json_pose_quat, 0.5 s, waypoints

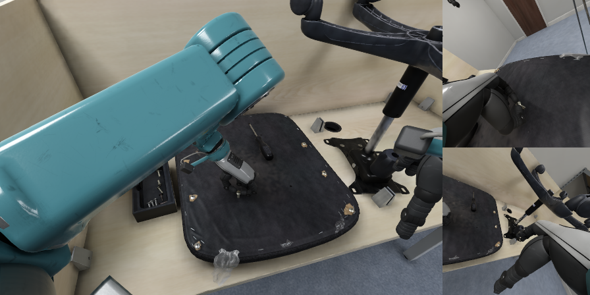R 427 -85 345, 0 0 -100, 100 0 0, 96, tips 15 -12 123, 21 106 124, 4 106 125. L 479 182 85, 1 -5 -100, -21 98 -5, 2, tips 18 -34 107, 18 -58 109, 6 -44 66. Camera 147 42 596, 62 37 -69, 51 -86 0
{"right": {"position": [0.427, -0.085, 0.345], "rotation": [0.000, 0.707, 0.707, 0.000], "gripper": 0.096, "thumb": [0.015, -0.012, 0.123], "index": [0.021, 0.106, 0.124], "middle": [0.004, 0.106, 0.125]}, "left": {"position": [0.479, 0.182, 0.085], "rotation": [0.005, -0.104, 0.994, -0.027], "gripper": 0.002, "thumb": [0.018, -0.034, 0.107], "index": [0.018, -0.058, 0.109], "middle": [0.006, -0.044, 0.066]}}

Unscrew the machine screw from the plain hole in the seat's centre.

{"left": {"position": [0.477, 0.180, 0.084], "rotation": [-0.008, 0.334, 0.942, -0.025], "gripper": 0.009, "thumb": [0.018, -0.030, 0.106], "index": [0.017, -0.064, 0.108], "middle": [0.006, -0.044, 0.072]}}
